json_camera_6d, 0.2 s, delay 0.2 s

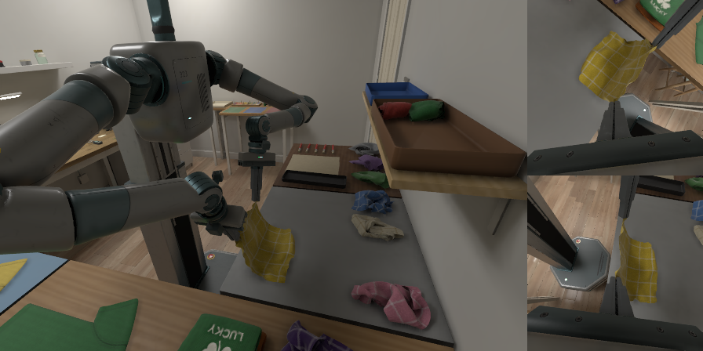R -86 178 739, 18 55 82, 96 8 -27, 2. L -29 82 916, -4 99 14, -87 4 -48, 1. Camera 1377, -5 -89 -46
{"right": {"position": [-0.086, 0.178, 0.739], "rotation": [0.212, -0.831, 0.514, 0.961, 0.081, -0.266], "gripper": 0.002}, "left": {"position": [-0.029, 0.082, 0.916], "rotation": [0.483, 0.144, -0.863, -0.875, 0.036, -0.484], "gripper": 0.001}}

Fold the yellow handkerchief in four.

{"right": {"position": [-0.093, 0.173, 0.739], "rotation": [0.199, -0.865, 0.460, 0.961, 0.079, -0.267], "gripper": 0.000}, "left": {"position": [-0.037, 0.075, 0.915], "rotation": [0.484, 0.146, -0.863, -0.874, 0.036, -0.484], "gripper": 0.000}}
